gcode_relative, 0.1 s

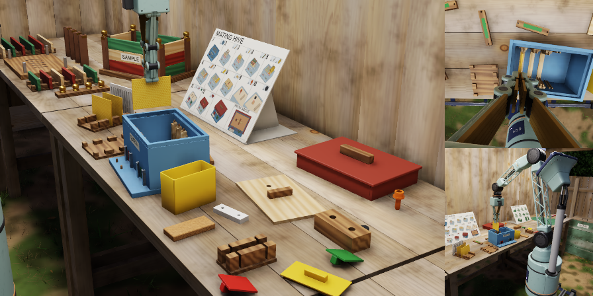R 493 -282 247, 1 1 -100, -68 -73 -2, 2. Base. Camera -806 -1092 634, 84 39 -37, 42 -91 0

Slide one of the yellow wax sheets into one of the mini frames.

G91 G1 X-0.4 Y-0.4 Z-4.9 A-0.1 B0.0 C0.3 S0.0
